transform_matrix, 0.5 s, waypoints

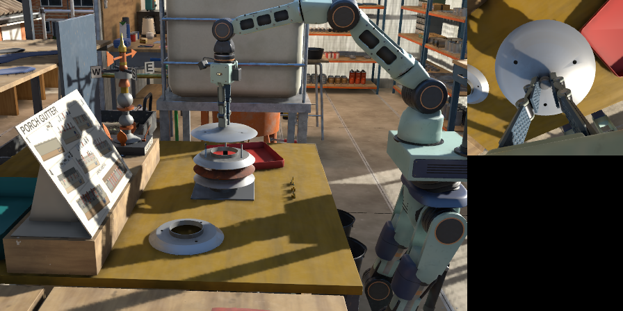R 644 -13 1117, 0 0 -100, -27 -96 0, 21. Base. Camera 556 1664 1548, 3 -95 -31, -100 -4 1
matrix: 0.964 -0.266 0.000 0.644 -0.266 -0.964 0.001 -0.013 0.000 -0.001 -1.000 1.117; gripper: 0.021
base: 0.000 0.000 0.000

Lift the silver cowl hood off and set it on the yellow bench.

matrix: 0.985 -0.175 -0.003 0.604 -0.175 -0.985 0.001 0.051 -0.003 -0.001 -1.000 1.171; gripper: 0.010
